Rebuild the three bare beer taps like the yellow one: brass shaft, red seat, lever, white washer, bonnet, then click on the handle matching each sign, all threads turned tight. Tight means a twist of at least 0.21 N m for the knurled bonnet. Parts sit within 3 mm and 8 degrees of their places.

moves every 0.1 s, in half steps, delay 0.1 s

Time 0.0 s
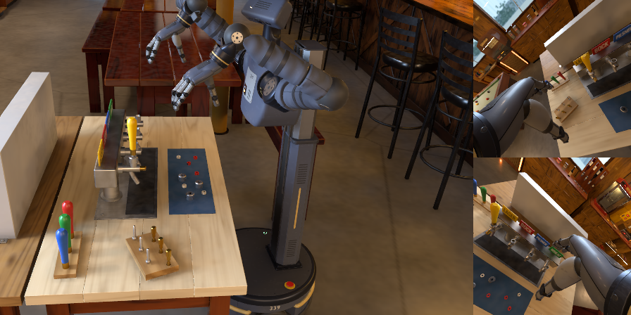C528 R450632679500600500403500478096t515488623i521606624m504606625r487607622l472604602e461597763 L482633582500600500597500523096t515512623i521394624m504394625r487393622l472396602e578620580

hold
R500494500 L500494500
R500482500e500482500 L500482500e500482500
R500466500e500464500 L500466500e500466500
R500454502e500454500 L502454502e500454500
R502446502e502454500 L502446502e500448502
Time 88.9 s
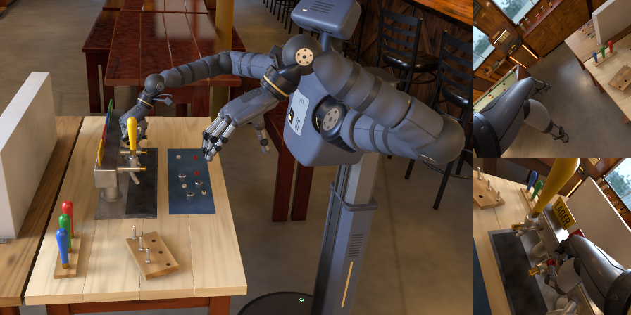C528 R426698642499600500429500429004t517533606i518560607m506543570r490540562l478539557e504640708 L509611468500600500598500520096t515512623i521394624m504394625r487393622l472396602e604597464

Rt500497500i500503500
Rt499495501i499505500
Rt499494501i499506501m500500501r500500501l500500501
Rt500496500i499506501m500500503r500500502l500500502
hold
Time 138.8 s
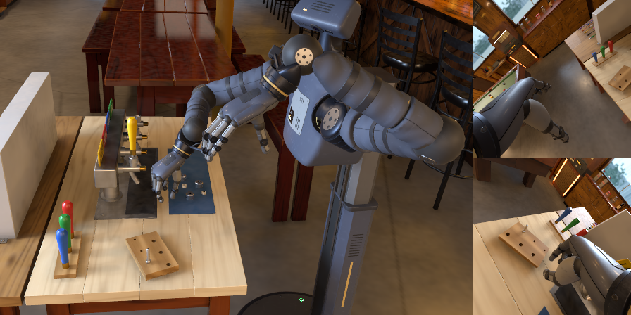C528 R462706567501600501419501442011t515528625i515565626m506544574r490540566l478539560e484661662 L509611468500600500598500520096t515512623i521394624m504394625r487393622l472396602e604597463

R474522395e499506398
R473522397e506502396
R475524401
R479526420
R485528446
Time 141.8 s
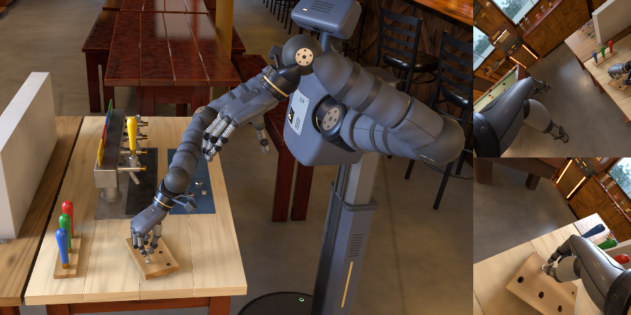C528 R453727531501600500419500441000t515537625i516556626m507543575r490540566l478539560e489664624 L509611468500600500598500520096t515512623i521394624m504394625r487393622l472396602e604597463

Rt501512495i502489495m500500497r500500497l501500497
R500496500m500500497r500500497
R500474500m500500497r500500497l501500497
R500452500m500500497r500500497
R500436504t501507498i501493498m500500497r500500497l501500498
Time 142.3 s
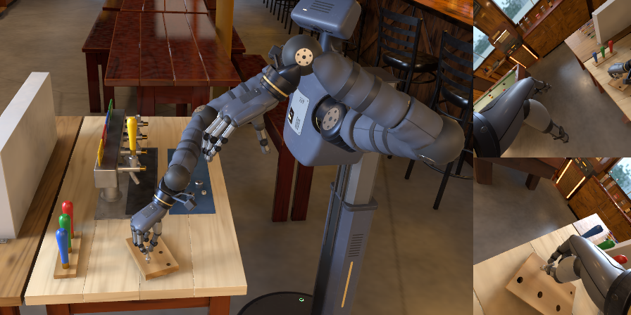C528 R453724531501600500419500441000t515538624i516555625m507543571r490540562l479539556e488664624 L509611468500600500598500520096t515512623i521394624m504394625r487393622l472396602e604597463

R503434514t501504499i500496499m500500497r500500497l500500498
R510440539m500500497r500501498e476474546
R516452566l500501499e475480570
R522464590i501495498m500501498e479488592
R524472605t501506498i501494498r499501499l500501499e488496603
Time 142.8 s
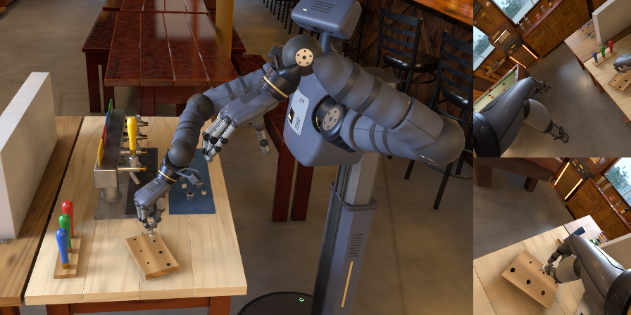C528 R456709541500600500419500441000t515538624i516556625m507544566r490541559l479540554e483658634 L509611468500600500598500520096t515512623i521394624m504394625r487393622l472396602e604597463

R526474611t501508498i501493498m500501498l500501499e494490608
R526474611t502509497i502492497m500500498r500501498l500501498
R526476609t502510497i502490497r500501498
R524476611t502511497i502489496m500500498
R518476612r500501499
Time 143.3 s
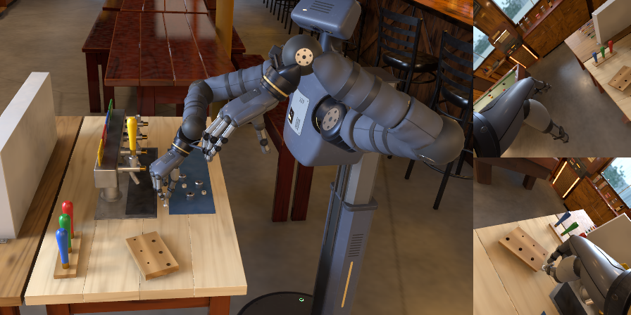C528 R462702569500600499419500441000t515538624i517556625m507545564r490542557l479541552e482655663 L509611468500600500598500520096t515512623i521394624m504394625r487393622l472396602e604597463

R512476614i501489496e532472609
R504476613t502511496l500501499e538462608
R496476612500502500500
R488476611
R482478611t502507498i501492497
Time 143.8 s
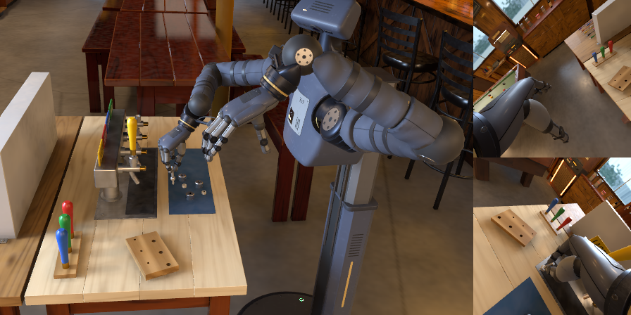C528 R464695599500600499419499442000t515539624i516556625m507545563r490543556l478542551e492648692 L509611468500600500598500520096t515512623i521394624m504394625r487393622l472396602e604597463

R474478610502500498500t502504499i501495499m500500501l500499501
R470478608m500500502r500500501
R464478607m500499503r500499502l501499502
R462480605t500505499
R458480605
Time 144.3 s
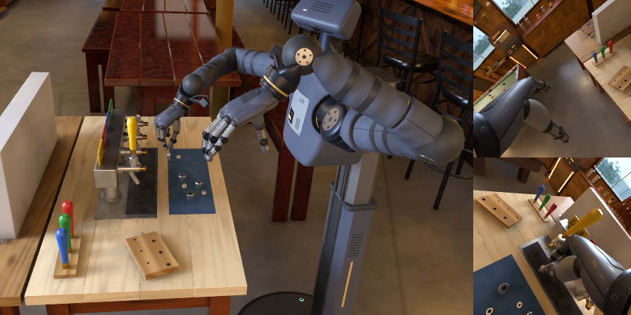C528 R456689628500600500419500442000t516538624i516556626m507544565r490542558l478541552e510638714 L509611468500600500598500520096t515512623i521394624m504394625r487393622l472396602e604597463

R454480604500502500500
R450482602
R447482600t501506498i500494498l500500501
R447482600t501507497
R447482600t501508497i501492497m500501499r499501499l500500499
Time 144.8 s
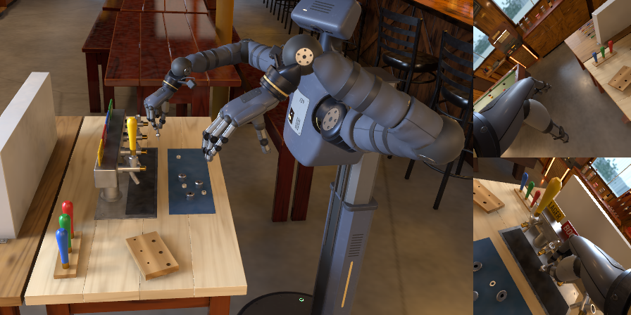C528 R443684655500600500418500443000t515538625i516556626m507544566r490542558l479541553e522632722 L509611468500600500598500520096t515512623i521394624m504394625r487393622l472396602e604597463

R445482599t502509497i502491496m500501498e506488505
R445482599t502510497i502490496r500501498l500501498
R445480599t502511496i502489496m500500498
R447482598
R447484596502502500500t501511496
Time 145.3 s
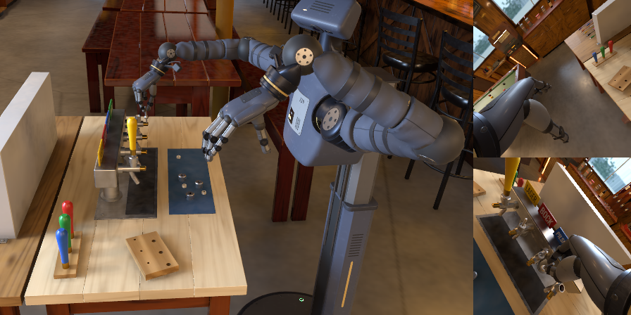C528 R429679682501600500418500443000t516538624i517555625m507545563r490543557l478542551e523630722 L509611468500600500598500520096t515512623i521394624m504394625r487393622l472396602e604597463

R450486590
R461494571
R475504548
R488506525
Rt501507498i501492497
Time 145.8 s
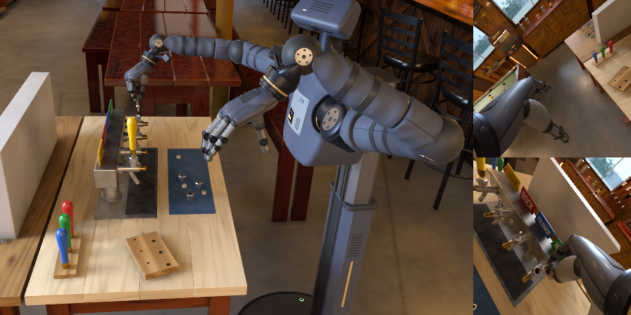C528 R419678701501600500418500443000t515539624i517555625m507545563r490543556l478542551e516632718 L509611468500600500598500520096t515512623i521394624m504394625r487393622l472396602e604597463

Rt501504499i500495498m500500501
Rm500500502r500499501l501499501
Rr500499502l501499502
Rm500500502
hold
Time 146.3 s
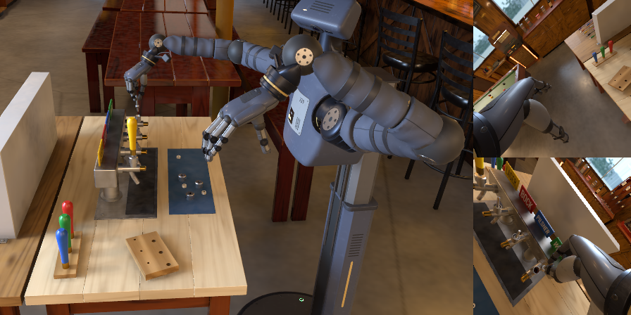C528 R418678701500600500418500443000t515538624i516556625m507545565r490542558l479541553e515632718 L509611468500600500598500520096t515512623i521394624m504394625r487393622l472396602e604597463

hold
R500514498
R498530498
R498532498
R498526500
R500522500
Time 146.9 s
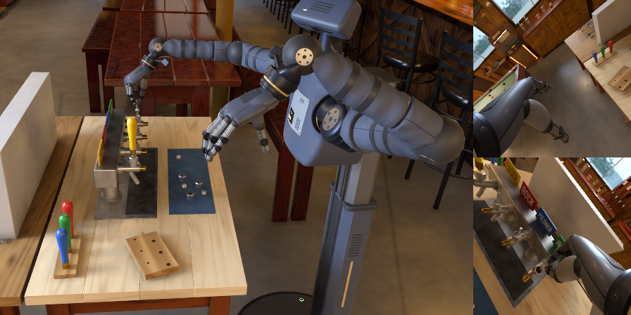C528 R418682701500600500418501443000t515538624i516556625m507545566r490542558l479541553e515633718 L509611468500600500598500520096t515512623i521394624m504394625r487393622l472396602e604597463

R500520498
R500512498
hold
hold
R502506500
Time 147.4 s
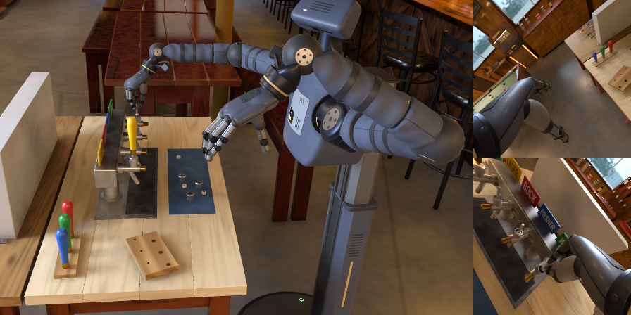C528 R418687701500600500418501443000t515538624i516556625m507545566r490542558l479541553e515635718 L509611468500600500598500520096t515512623i521394624m504394625r487393622l472396602e604597463

R504512500
R504516502
R502516502
hold
hold
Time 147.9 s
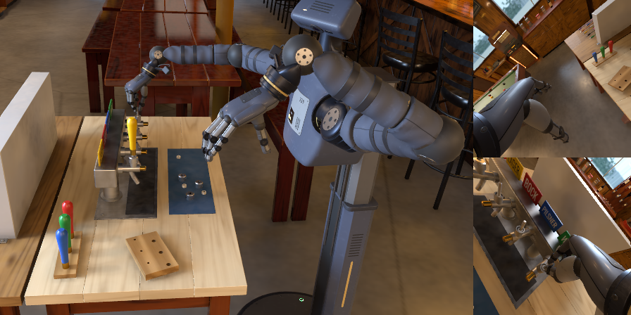C528 R419690701500600500418501443000t515538624i516556625m507545566r490542558l479541553e515635718 L509611468500600500598500520096t515512623i521394624m504394625r487393622l472396602e604597463

hold
R502502500t500504499i500497499
Rt500501500i500499500
Rt500499500i500501500
Rt500498500i500502500
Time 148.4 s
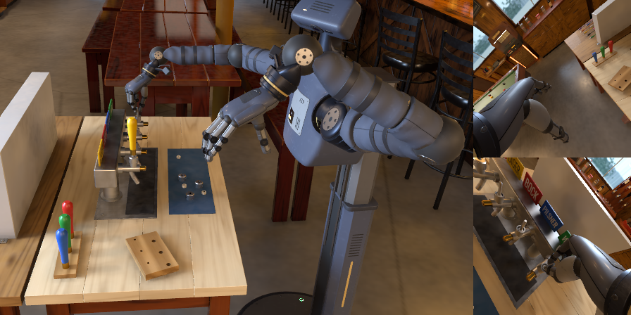C528 R419690701500600500418500443000t515537624i516556625m507545566r490542558l479541553e515635718 L509611468500600500598500520096t515512623i521394624m504394625r487393622l472396602e604597463

Rt500497500i499503500
Rt500496500i499505500
Rt500494500i499506500m500499503r500500502l500499502
Ri499505500m500498504
Ri500504500m499500503l501498503
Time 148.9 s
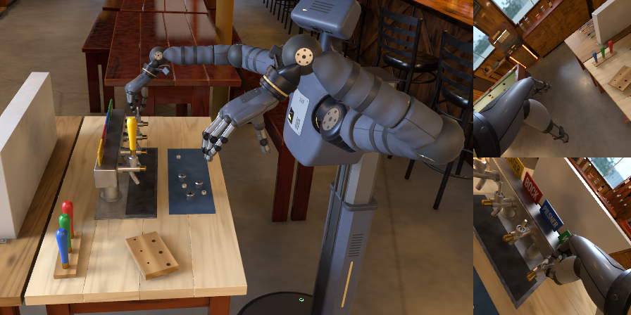C528 R419690701500600500418501443005t515532624i515561625m507544566r490542559l479541553e515635718 L509611468500600500598500520096t515512623i521394624m504394625r487393622l472396602e604597463

Ri500502500m499500502r500500502l501498503
R498496500t500499500m500500502
R500480500m500500502r500500502l500500502
R500464500m500500502r500500502e502486502
R500456500m500500502e502484502
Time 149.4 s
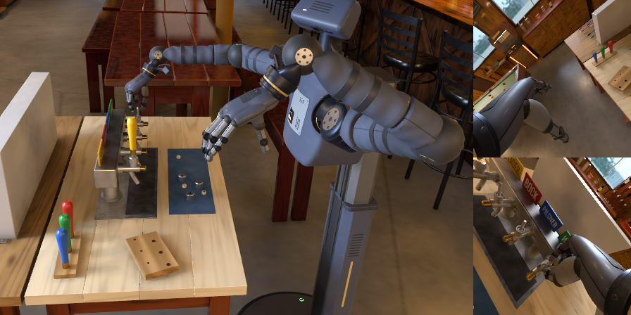C528 R419689701500600500418501443010t515529624i515564625m507544571r490542562l479538557e515635718 L509611468500600500598500520096t515512623i521394624m504394625r487393622l472396602e604597463

R500462500m500500502r499500502l500500501e500484502
R500478500m500500502
Rr500499501l500501501
R500500500r500499501
hold
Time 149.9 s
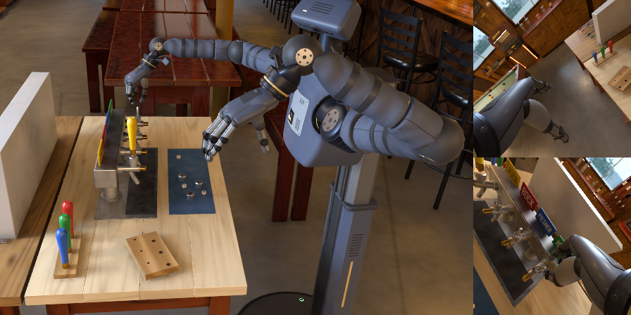C528 R419681701500600500418500443010t515529624i515565625m506543574r490541565l479539559e516632718 L509611468500600500598500520096t515512623i521394624m504394625r487393622l472396602e604598464

hold
Rt500496501i499506501
Rt500483502i499519502
Rt500469501i499532500r500500501
Rt500465498i500533497
Rt500474496i501523496
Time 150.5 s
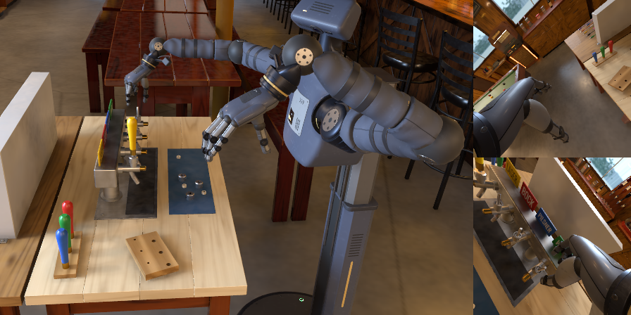C528 R419681701500600500418500443044t515507627i514589627m506544574r490541566l479539559e515632718 L509611468500600500598500520096t515512623i521394624m504394625r487393622l472396602e604598464

hold
hold
hold
hold
R526496502500498500500t500514502i500485502
R552496503t501517500i500482498
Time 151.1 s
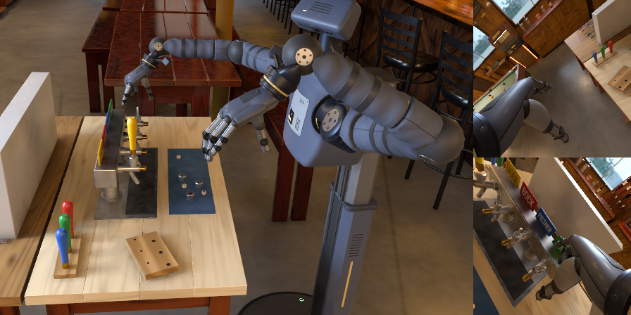C528 R419681701500600500418500443072t515488623i515606623m506544574r490541566l479539559e515632718 L509611468500600500598500520096t515512623i521394624m504394625r487393622l472396602e604598464

R572522505498496500500t501516496i500484495
R580554503498494500500t500512490i500487485
R580576505500494500500t501512484i501489485
R574586505500494500500t500511487i501489490
R568590502498494500500t501512491i501490496
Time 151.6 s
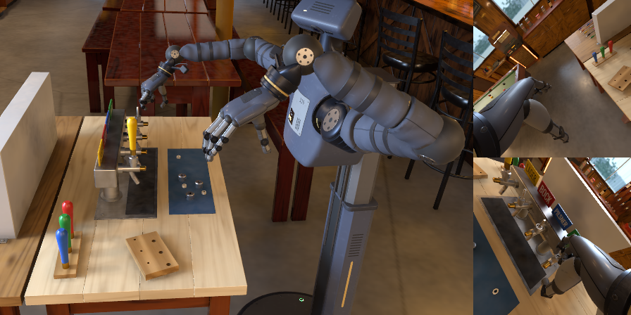C528 R436690702500600500420500440035t516511615i516579612m506544574r490541566l479539559e531630726 L509610468500600500598500520096t515512623i521394624m504394625r487393622l472396602e604597464

R564592502498494500500t501510497i501494499
R560594504500494500500t501505499i501495499
R554598503500494500500t500501500i500497500
R544598502500494500500
R534594501t499500500
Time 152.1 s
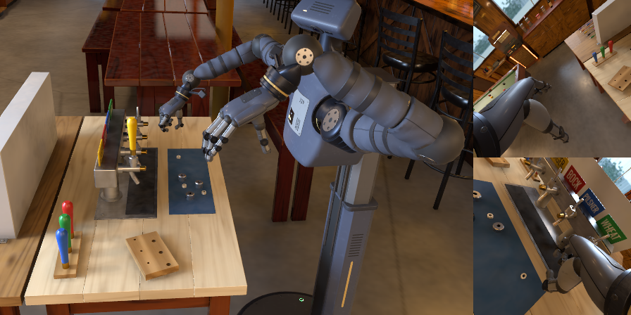C528 R453715702500600500423500436018t517523606i517569607m506544574r490541566l479539559e538628728 L509610468500600500598500520096t515512623i521394624m504394625r487393622l472396602e604597464

R522578502500496500500t500499500i500499500
R514558501500498500500t500501499i500498499m500500498r500500498l500500499
R506532501t500501500i500499500m499500500r500499500l501500500
Rt500502500i500498500m500500499r500500499l500500499
R500498500i500499500m500500498r500500498l500500498
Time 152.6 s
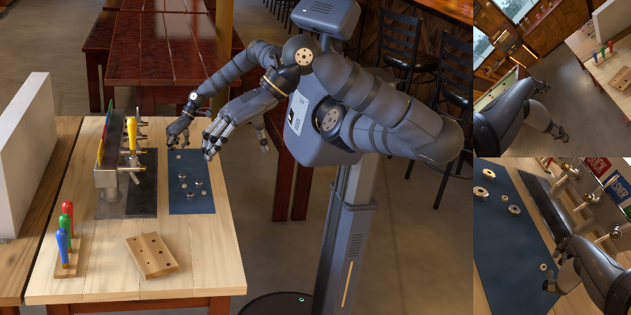C528 R458733703500600500425500434016t517524606i517567607m506544573r490540565l479539559e534634726 L509611468500600500598500520096t515512623i521394624m504394625r487393622l472396602e604598464

Ri500499500m500500501r500500501l500500501
Rt501502500i500501500
Rr500500502
hold
hold
R498514498
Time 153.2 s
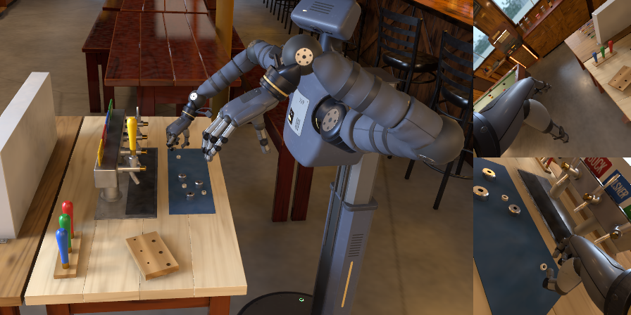C528 R458733703500600500425500434014t517527606i517567608m506543574r490540566l478539560e534633726 L509611468500600500598500520096t515512623i521394624m504394625r487393622l472396602e604598464

R498530498
R498538498
R498536500
R500534500
R502530500
